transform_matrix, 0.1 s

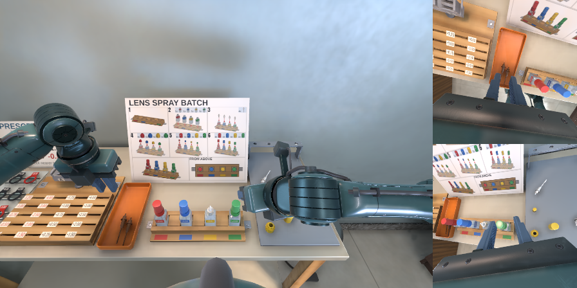R 393 -83 970, 58 25 -77, 27 -96 -11, 38. L 418 279 963, 11 1 -99, 2 -100 -1, 20. Base. Head 0 40. Camera 114 0 1362, 76 0 -64, 0 -100 0
right matrix: 0.768 0.265 0.584 0.393 0.140 -0.958 0.251 -0.083 0.626 -0.111 -0.772 0.970; gripper: 0.038
left matrix: 0.994 0.020 0.109 0.418 0.019 -1.000 0.009 0.279 0.109 -0.007 -0.994 0.963; gripper: 0.020
base: 0.000 0.000 0.000
head: 0.001 0.700

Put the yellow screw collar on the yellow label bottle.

right matrix: 0.926 0.152 0.346 0.390 0.106 -0.983 0.147 -0.130 0.362 -0.100 -0.927 0.949
left matrix: 0.994 0.020 0.110 0.418 0.019 -1.000 0.009 0.279 0.110 -0.007 -0.994 0.962
head: -0.001 0.700
